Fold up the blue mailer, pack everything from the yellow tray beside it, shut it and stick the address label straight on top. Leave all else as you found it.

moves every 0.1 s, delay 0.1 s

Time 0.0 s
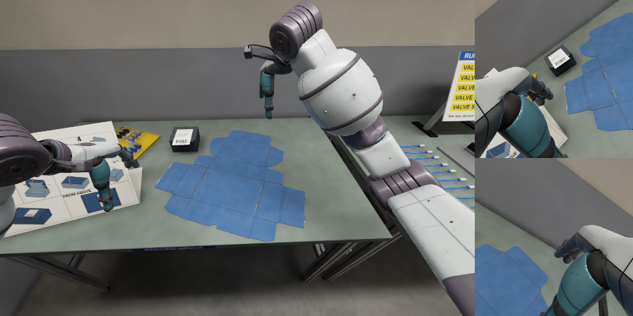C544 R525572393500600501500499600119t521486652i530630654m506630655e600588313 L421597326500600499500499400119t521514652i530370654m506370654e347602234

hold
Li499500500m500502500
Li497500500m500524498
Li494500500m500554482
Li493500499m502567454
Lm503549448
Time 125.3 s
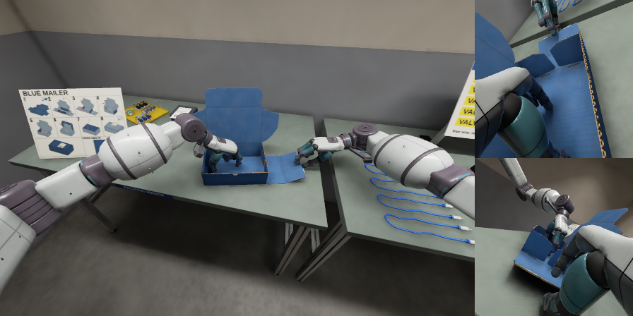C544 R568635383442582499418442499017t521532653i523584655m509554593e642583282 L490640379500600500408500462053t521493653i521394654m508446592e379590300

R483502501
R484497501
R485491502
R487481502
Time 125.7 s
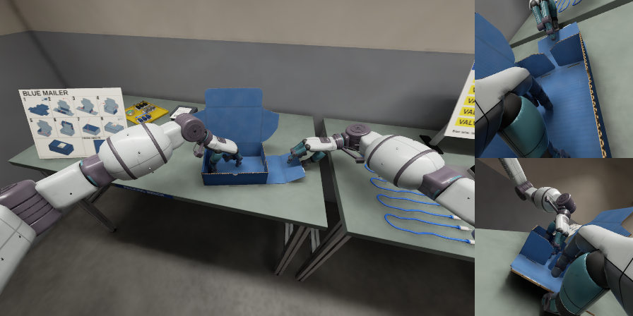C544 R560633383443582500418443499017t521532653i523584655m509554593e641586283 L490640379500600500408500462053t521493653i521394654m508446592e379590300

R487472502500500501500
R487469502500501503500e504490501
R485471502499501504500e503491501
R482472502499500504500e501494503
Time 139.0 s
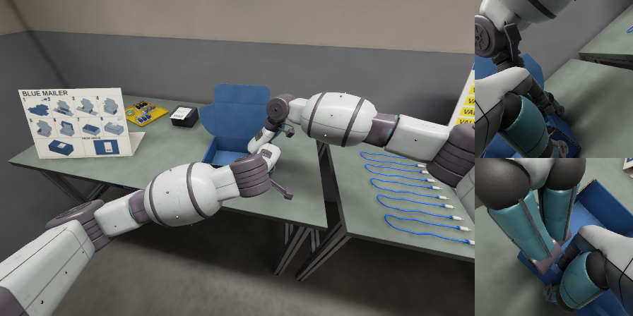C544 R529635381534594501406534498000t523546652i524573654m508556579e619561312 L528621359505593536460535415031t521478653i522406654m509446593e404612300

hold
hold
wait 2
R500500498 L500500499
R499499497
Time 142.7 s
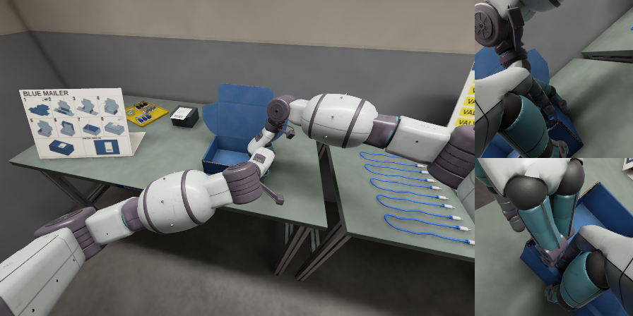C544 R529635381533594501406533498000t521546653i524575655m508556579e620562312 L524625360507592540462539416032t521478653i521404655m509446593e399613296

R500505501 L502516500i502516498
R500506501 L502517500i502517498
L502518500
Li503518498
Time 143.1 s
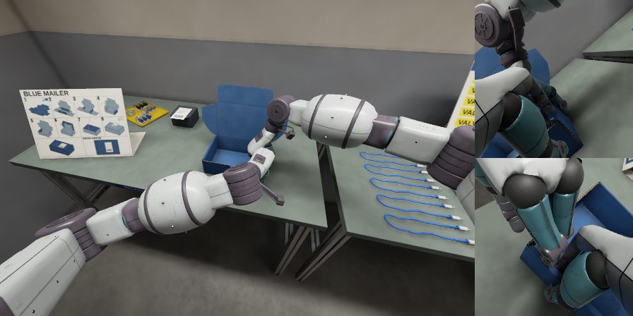C544 R529635381533594501406533498000t521545653i524574655m508556579e620562312 L524625360507591541462540417032t521478653i521404655m509446593e399614296

L502518501i503519498
Li503520498
hold
Li503521497
hold
Rt502510497i501494498 Li503522497
Rt501507498i501495499 Li503522497
R500504501t500502499i500498499 Li503523497
Rt499500500i500501500
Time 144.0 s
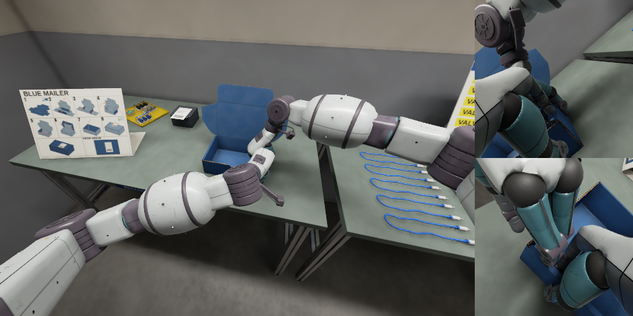C544 R529635381533594501406533498000t522545653i524574654m508556579e620562312 L524625360507591541462541417032t521478653i521404655m509446593e399614296

R499502501t500499500 Li504524496
R499501501500500500500i500501500
R499501501t500500499i500501500 Li504524496
R499499501t500499500i499503500 Li504524496
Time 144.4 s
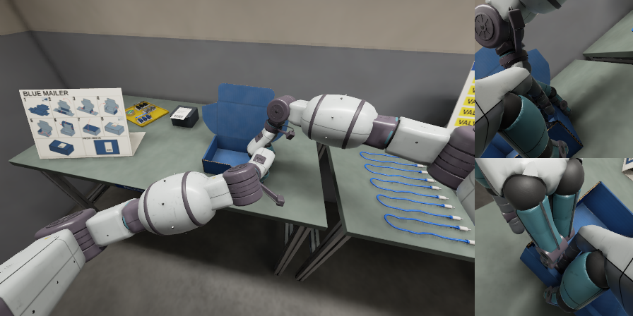C544 R529635380533594501406533498003t521542653i524576654m508556579e620562312 L524625360507591541462541417032t521478653i521405655m509446593e399614296

R498492502500504501500t500492500i499507500m500499503 Li504524496
R498486503500509502500t500488500i499509500m500497505 Li504525496
R499484503500511503500t500489499i499506500m500499509e508491496
R501485503500510505500t500494500m500500505 Li504525495
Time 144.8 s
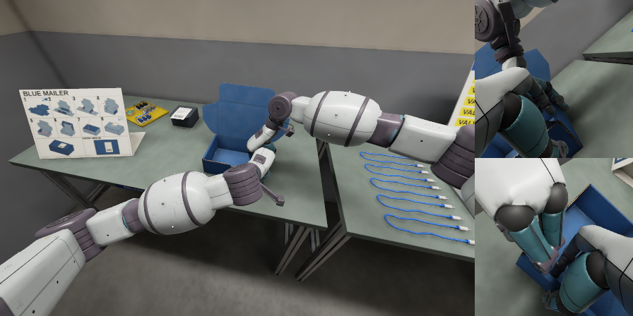C544 R528630380530595498405530508017t521531653i523584654m509553584e622560311 L524625360507591541462541417032t521478653i521405655m509446593e399614296

R503483503500507507500t500500501m500500504 Li504526495
R504483502501505510500m500500503
R507483503502503514500t500502500
R510484502502501516500m500500503 L500518500i504526495
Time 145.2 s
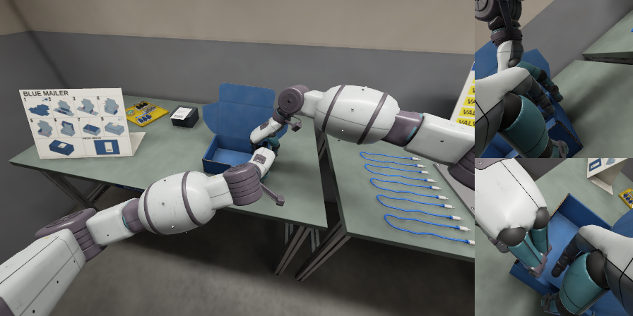C544 R528623381518598498403518516018t521531654i523585654m509553588e627559308 L524625360508591541462541417032t521478653i521406655m509446593e399614296

R512485502502501517500m500500503 L500512499495500503500
R515485502502502517500 L499506499496500502500
R524485500503506515500m500501502e529504469 L499500499497500501500i504526495
R533485497504510513500m500501502e534499462 L498494499498500501500t500501500i503519495
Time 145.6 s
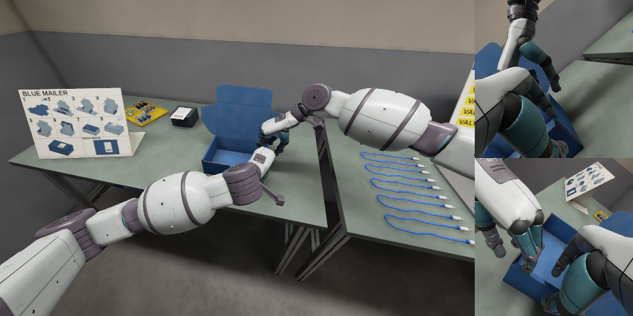C544 R533615381494600501402494519017t521532653i523585654m509553591e637563297 L524624360508591541462541417027t521478653i523414654m509446593e399614295

R539486494504512512500e535499457 L497490498499500501500t500504500i502508498
R540488494504512512500e532499456 L494484498500499500500t500508500i499488502
R539489499504512512500 L486478497t500509500i497472504
R536492506504510512500 L479477498500501501500t500494500i497485503e481482502
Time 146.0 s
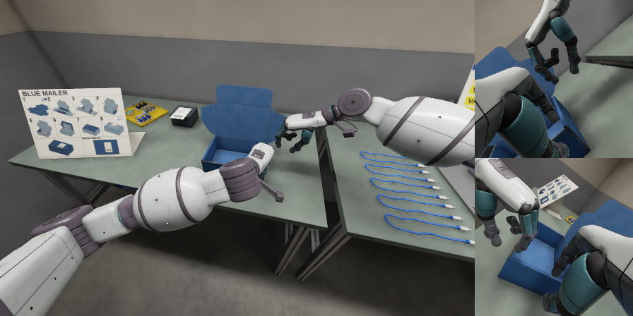C544 R551608380475596512411473537017t521531653i523585654m509554593e654562275 L520617359507591541463541417033t521484653i524415653m509446593e396611296

R529499520504506514500 L478484503498506502500t500495500i498490501
R523503535505502514500 L480491509495510503500t500498500i499495500
R515506541504501510500 L483497514494514505500t500506500i499491500
R508505540503500505500e483514521 L484500516493516505500t500510500i500489500
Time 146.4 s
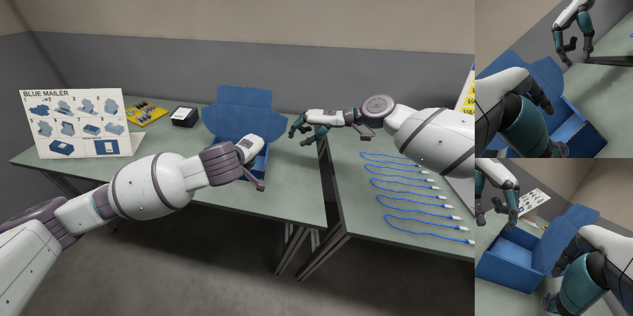C544 R561607392459589519420455539018t521531653i523585654m509554593e653570273 L512611362508593536449535421037t521482653i521402654m509446593e385600297

R503504537e481508526 L484501516493516504500t500510500i500489500
R501502532e482505524 L484500515493516504500i500493500
R500501519 L485500515493517504500t500504500
L485499515493517504500
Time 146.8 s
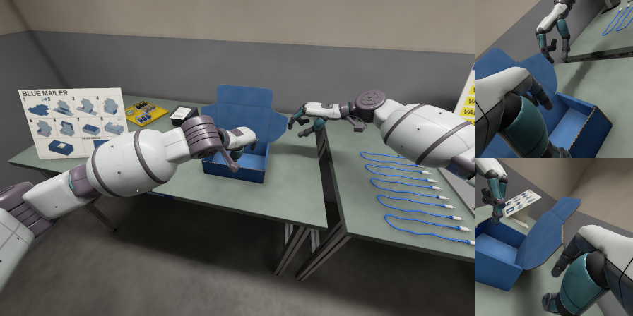C544 R562607405457588520420453538018t521531653i523585654m509554593e647572281 L506612367508596526432524431051t521491653i521392654m509446593e378591298

R501502500500501500500 L485500515493516505500
L485500516493516505500
L486501516493516504500
L486501516493516504500
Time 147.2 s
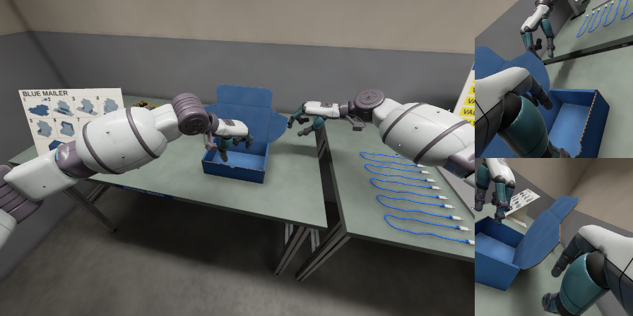C544 R562607405458588521421453539018t521531653i523585654m509554593e646572282 L499612373505599515415513448053t521492653i521392654m509446593e374580301

L486501516493516504500e506484512
L486500516493516505500
L486500515493516505500
L487504515494515505500
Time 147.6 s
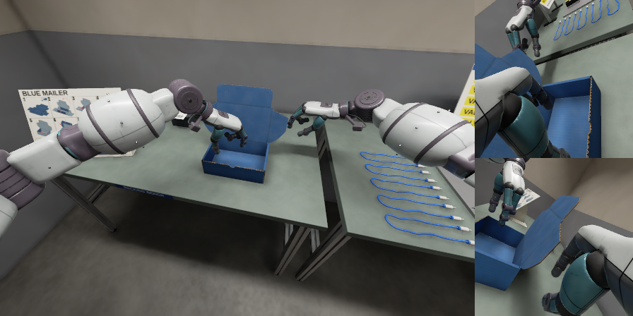C544 R562607405458588521421453539018t521531653i523585654m509554593e646572282 L493611379501600505405502470053t521492653i521392654m509446593e376573305

L494520515496510503500
L500535515497505502500
L503544512e514516504
L504544510e510515500
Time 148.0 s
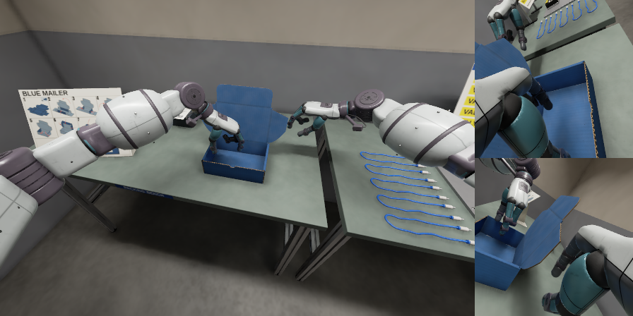C544 R562607405458588521421453539018t521531653i523585654m509554593e646572282 L491624386497600499402497483053t521492653i521392654m509446593e384576310

L503540505
L501534501
L499523500
L500514500501500500500
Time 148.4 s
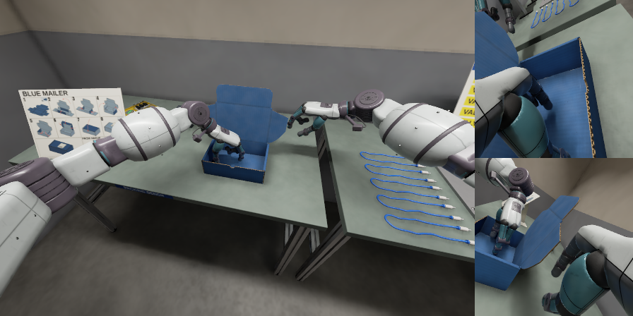C544 R562608405458588521421453539018t521531653i523585654m509554593e646572282 L492638387497600499402497483053t521492653i521392654m509446593e387582309

L500509500
L500510499
L500512499
L500515499
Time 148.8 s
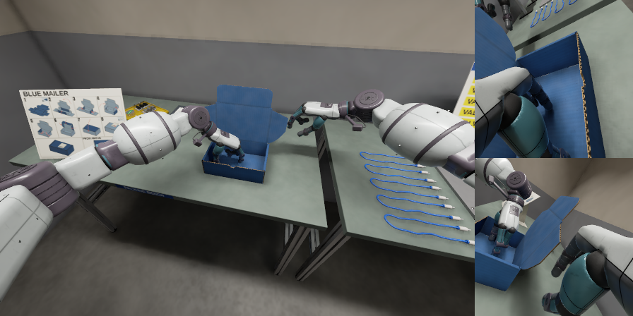C544 R562607405458588521421453539018t521531653i523585654m509554593e646572283 L492641388499600500402499483052t521492653i521393654m509446593e387584309

L499516500
L499515500i501498501
hold
R500501503 Li501497501
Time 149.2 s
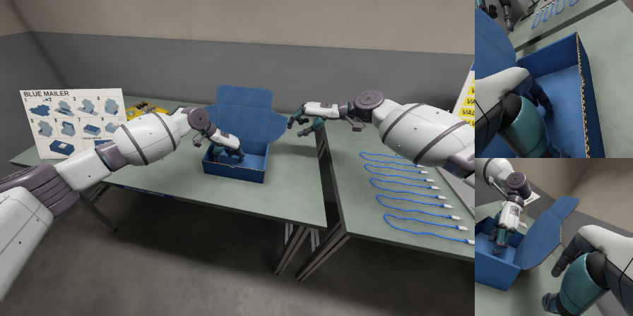C544 R562608405458588521421453539018t521531653i523585654m509554593e646573283 L492641388500600500402500483052t521492653i521394654m509446593e387585308

hold
hold
R501502503 Li501496500
R501502505
Li501495500
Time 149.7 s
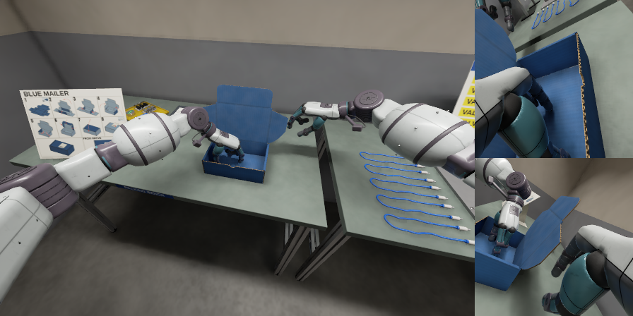C544 R562608406458588521421453539018t521531653i523585654m509554593e646573283 L492641388500600500402500483052t521492653i521393655m509446593e387585308

Li502495501
hold
Li502495500
R498502501 Li501494500
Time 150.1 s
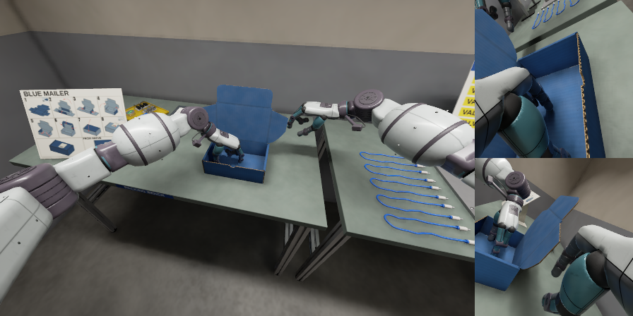C544 R562607406458588521421453539018t521531653i523585654m509554593e646573283 L492641388500600501402501482052t522492653i522393655m509446593e387585308

R490502497500502500500 Lt500499500i501496500
R483502491500504500500 Lt500495500i500502500m500500498
R483501486500503500500 Lt500496500m500501496
R486501482500502500500 Lt500497500i500501500
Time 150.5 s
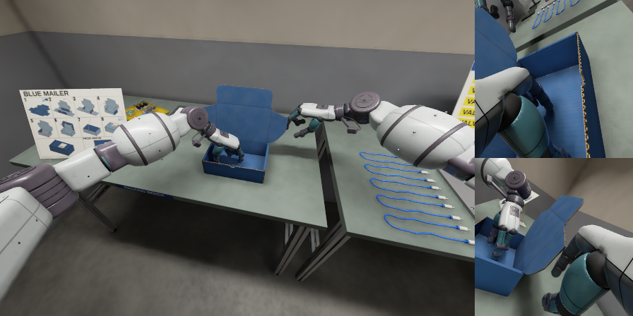C544 R557608403459588522422453541017t521531653i523585654m509554593e647572282 L492641388500600500402500482052t522492653i521393655m509446592e386585308

R488502479e511493487 Lt500498500m500500496
R490502478
R488501478i500499501 Lt500498500m500499499
R485502479 Lt500499500i501499500
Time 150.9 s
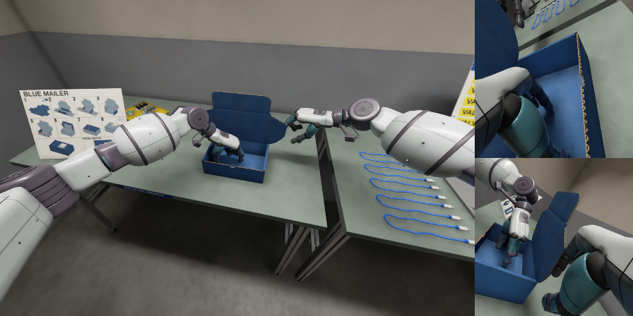C544 R551608392459588523423453543017t521531653i523584655m509554593e653570275 L492641388500600500402500483052t521492653i521394655m509446588e387585308

R481501483 Lm500500502
R477501488i500501500
R473500496e495497510 Lm500500502
R471501505i500503500e491498516
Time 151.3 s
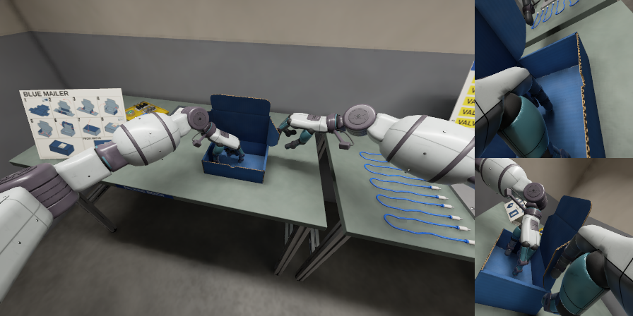C544 R543608386459588523423453543016t521531653i523582655m509554593e653569273 L492641388500600500402500483052t521493653i521394654m509446589e386585308

R473501513 Lm500500501
R476502519i499504500
R479503523 Lm500500501
R482502524i499504500
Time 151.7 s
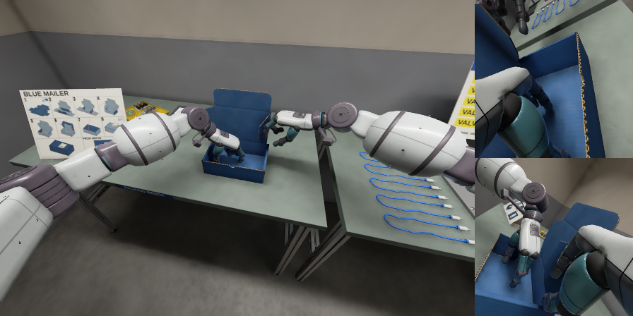C544 R532607390458588523423453542017t521532653i523583655m509554593e649569281 L492641388500600500402500483052t521492653i521394654m509446590e387585308

R486502524
R490502524
R494502522e488500515
R497502520
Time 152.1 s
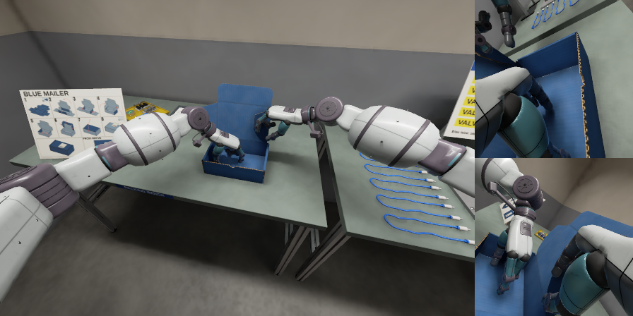C544 R527607400458588523423453542018t521532653i522586655m509554593e640571291 L492641388500600500402500483052t521492653i521393654m509446591e387585308

R499502519
R499501517
R500502510i500500501
R499502503t500497500i499504501
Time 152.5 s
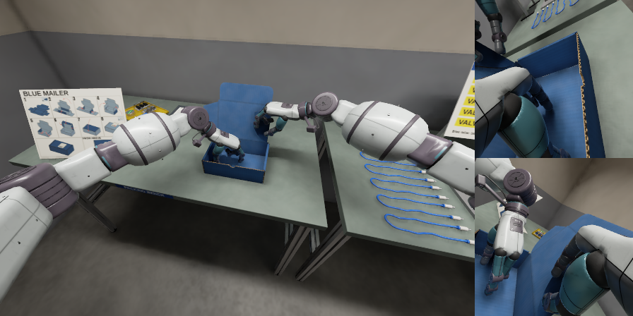C544 R526607406459588523422453542017t521532653i523584654m509554593e637572294 L492640388500600500402500483052t521492653i521393654m509446591e387585308

R498501492499501498500t500493500i499510500
R495501482498501497500t500490500i498515500
R494500478498500497500t500489500i498516499e511485493
R495501477498500497500t500489500i499510500
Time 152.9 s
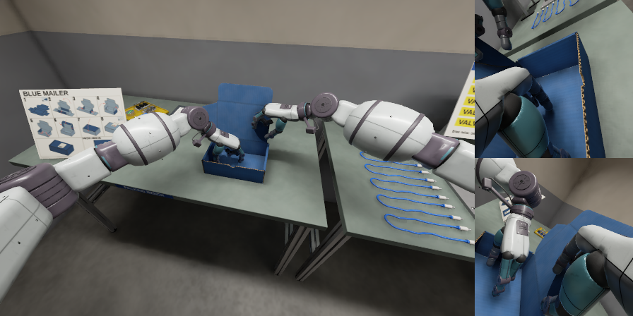C544 R525607399462590522421456543033t521522653i521597655m509554593e640568292 L492641388500600500402500483052t521492653i521393654m509446591e387585308

R496500477497500496500t500489500i500510500
R497501476496501495500t500489500i500508500 L499514500
R497500477496501494500 L500508500499502503500
R498501476496501494500i500502500 L501501501499503503500t500493500i501503501
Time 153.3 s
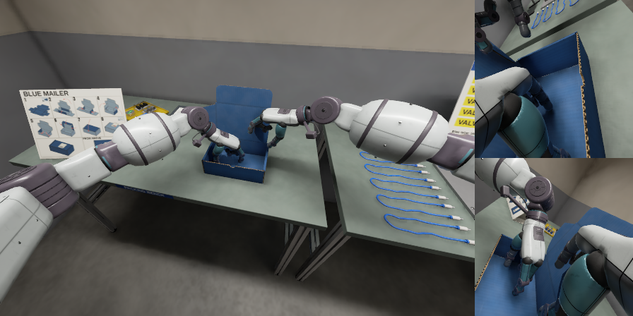C544 R523606389467593519419462546050t521511653i521607655m509554593e644563290 L492641388500600500401500483052t522492653i521393654m509446591e387585308

R498501475496501494500t500498500e507483496 L502491502499503503500t501483499i502514500m500500498e504489508
R498500476495502493500 L502479501500503502500t501472497i503525498m500500496e502484508
R497500485493502490500 L500465500500502501500t502466494i503532495
R495502495492501487500 L496459499t502470493i503528493m500500496
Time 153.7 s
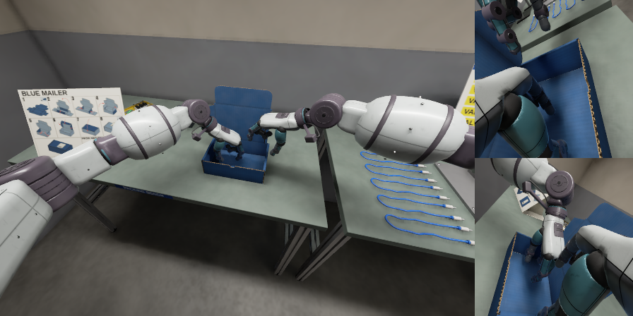C544 R523607377480597512417476551053t521508653i521608655m509554593e645555289 L492632388498600500401498487013t523465651i524417653m509446588e387580310

R493505501491501486500 L489459500t499512503i498492502m500500505
R492505503492501487500 L481463502500501498500t498519505i498486504
R491505503494501490500 L468473507500501495500t498516505i498488505e480491490
R490505503495501492500 L457483510500502492500t500498500i500501500e476497484
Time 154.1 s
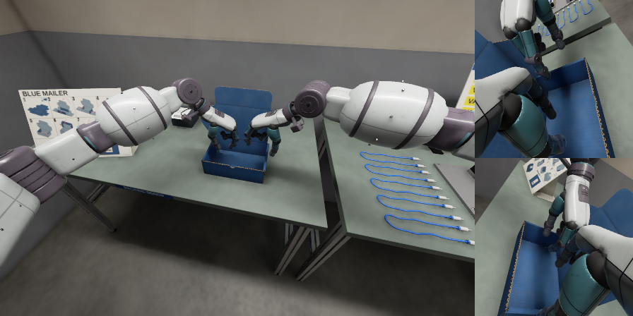C544 R521608377496600502415495553053t521508653i521608655m509554593e640551296 L486617389500600501401500488021t522471653i523414654m509446592e383574310

R489506503497501495500 L450490513500502489500t501482497i502515497m500500497e477503481
R487507505 L448492515500502488500t500498500i500501500m500500501e480506482
R487511507500500499500 L448494515501502488500m500500501e484507484
R487514508 L450495516501503489500e488507486
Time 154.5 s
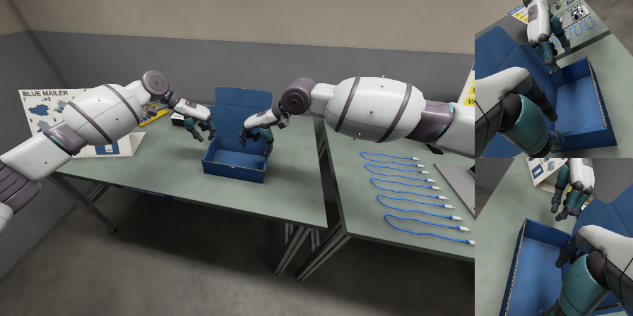C544 R516612380502600499416503554053t521508653i521608655m509554593e632551304 L463611395518598501402518492012t522465653i523418654m509446592e372575301

R487516510 L452494518501502489500e495505493
R487522509 L459496522500502488500e504506501
R489523510 L474499532500501486500e518506513
R492525508 L490504540500501486500
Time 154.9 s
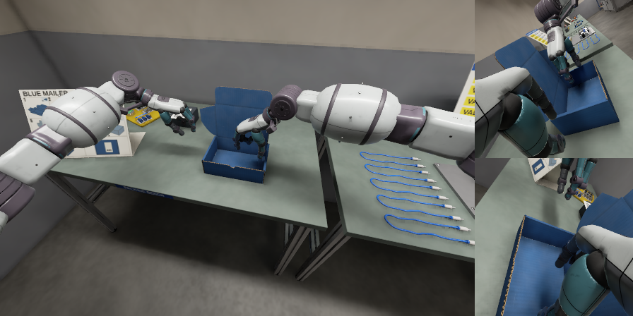C544 R511619383503600498416503554053t521508653i521608655m509554593e627554308 L447608404534594502406535495017t522468653i523416655m509446593e371577300

R495528506 L502504543500500490500
R498530503 L509504540500500495500
R501530501 L512501536
R500528499e498511499 L512501530
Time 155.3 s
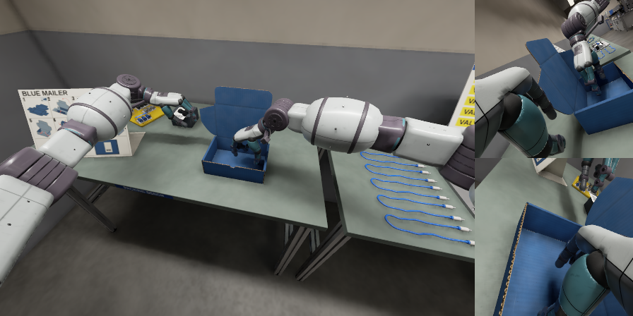C544 R509632385503600498416503554053t521508653i521608655m509554593e623561309 L448609423548588502412548495017t522468653i523416655m509446593e393575315

R500521498 L508500517
R500513499 L503501506
R499509500 L500501501501499501500
R499510499
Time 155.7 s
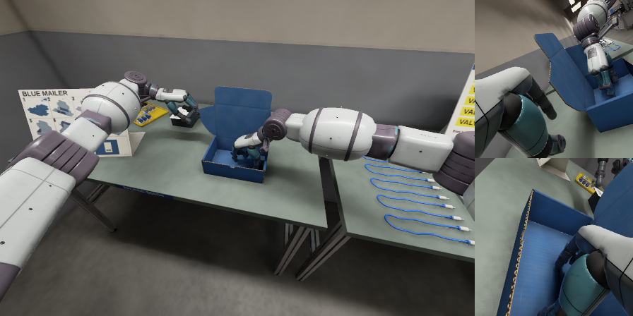C544 R508638385502600499416502554053t521508653i521608655m509554593e622564309 L450609428547588502412547495017t522468653i523416655m509446593e399572320

R500514499
R501517499i501502500
Ri502503500
hold
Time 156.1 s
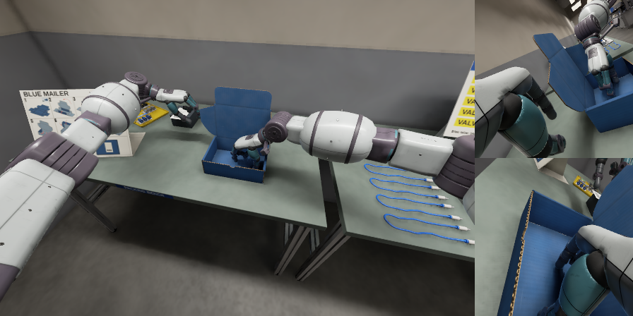C544 R508639386500600501416499554052t521508653i520607654m509554593e623565309 L450609428547588503412547495017t522468653i523416655m509446593e399573320

Ri502503500
Ri502503501
Ri502504501
hold
L499501503
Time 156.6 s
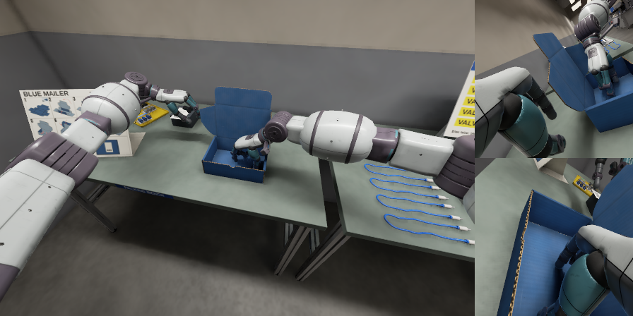C544 R508639386500600501416499555052t521508653i521606654m509554593e623565309 L450609428547588503412547495017t522468653i523416655m509446593e399573320

Ri502505500 L499502504
hold
hold
Ri502505501
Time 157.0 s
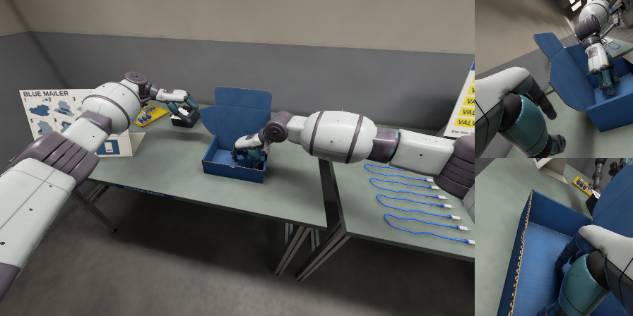C544 R508639386500600501416499555052t522508653i521607654m509554593e623565309 L450609428547588503412547495017t522468653i523416655m509446593e399572320

hold
Ri502506501 L503502501
L510502495
L514502488e481511487
Rt499499500i502507500 L512502483
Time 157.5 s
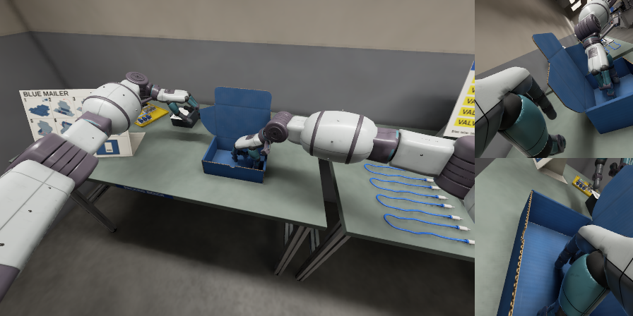C544 R508639386499600501416499555052t522508653i521607655m509554593e623565309 L452609427547588503412547495017t522468653i523416655m509446593e398574319

L506502479
L501502476
Ri502508499 L498502475
Rt499498500 L499502475
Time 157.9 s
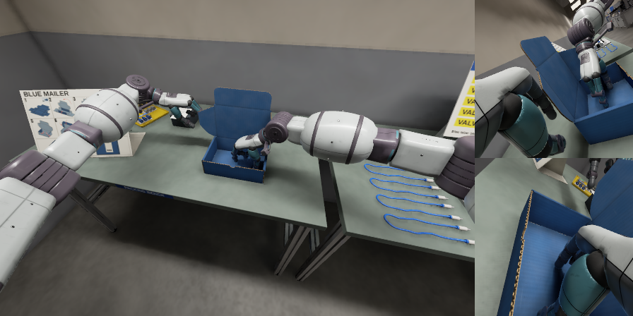C544 R508639386499600502416499555052t521508653i521607655m509554593e623565309 L456609417546589503412546495017t522468653i523416655m509446593e387580311

L503502475e477507480
L509502476e480506482
Ri502508500 L515503480e488507487
L522502488i500499500e497506494
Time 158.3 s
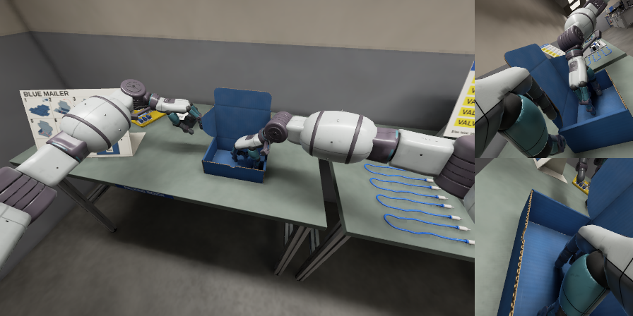C544 R508639386500600501417499555052t521508653i522607654m509554593e623565309 L458609404546589503412546495017t522468653i523416655m509446593e375584301

L527502496e505504502
Ri502509500 L529502503e511503508
L528502509e515502512
Rt499497500 L526502513i499498501e518500514
